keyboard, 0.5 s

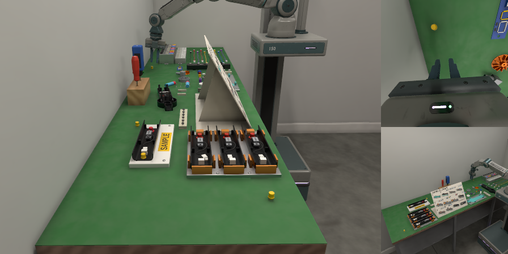R -214 375 1815, -12 99 0, 99 12 -1, 21. Base. Camera 446, -1 40 91, 100 1 0

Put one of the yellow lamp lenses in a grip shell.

> a22 f16 w73 j1
